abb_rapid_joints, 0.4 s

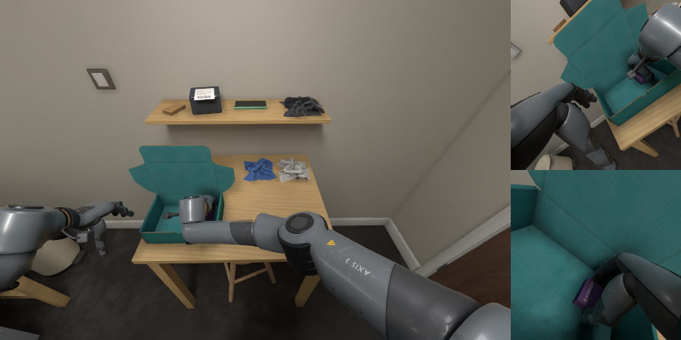R joints 68 -10 -96 44 33 -58 95, 589 206 804, 3 0 -100, 100 1 3, 45, tips 17 12 124, 26 74 125, 6 74 125, -15 74 121. L joints 22 128 -66 137 14 -14 97, 418 390 975, 0 0 -100, -100 0 0, 96, tips 16 13 122, 29 -106 123, 6 -107 125, -18 -107 121. Torso joints 700. Base. Head 0 42. Camera 134 0 1461, 74 0 -67, 0 -100 0
T_ROB_R: MoveAbsJ [67.6,-10.0,-95.5,44.5,33.1,-58.0,94.9], vmax, fine, tool0;
T_ROB_R: g_MoveTo 45.1;
T_ROB_R: Set_thumb [16.9,12.4,123.6];
T_ROB_R: Set_index [26.0,74.0,125.0];
T_ROB_R: Set_middle [5.6,73.9,124.7];
T_ROB_R: Set_ring [-15.0,73.9,120.9];
T_ROB_L: MoveAbsJ [21.7,128.4,-66.5,137.3,13.7,-14.1,96.5], vmax, fine, tool0;
T_ROB_L: g_MoveTo 96.0;
T_ROB_L: Set_thumb [16.4,13.3,121.7];
T_ROB_L: Set_index [29.1,-106.4,123.3];
T_ROB_L: Set_middle [5.6,-106.6,124.6];
T_ROB_L: Set_ring [-18.0,-106.8,120.9];
Set_torso [699.9];
Set_base [0.0,0.0,0.0];
Set_head [0.0,42.0];

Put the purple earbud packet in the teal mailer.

T_ROB_R: MoveAbsJ [67.5,-9.8,-95.5,44.7,33.0,-58.1,95.0], vmax, fine, tool0;
T_ROB_R: g_MoveTo 47.3;
T_ROB_R: Set_thumb [17.1,10.8,123.5];
T_ROB_R: Set_index [26.0,75.7,124.9];
T_ROB_R: Set_middle [5.6,75.4,124.6];
T_ROB_R: Set_ring [-15.0,75.3,120.9];
T_ROB_L: MoveAbsJ [21.8,128.5,-66.5,137.3,13.7,-14.0,96.6], vmax, fine, tool0;
T_ROB_L: Set_thumb [16.4,13.2,121.8];
T_ROB_L: Set_index [29.1,-105.7,123.2];
T_ROB_L: Set_middle [5.6,-106.3,124.9];
T_ROB_L: Set_ring [-17.8,-106.5,121.2];
Set_head [-0.1,42.0];
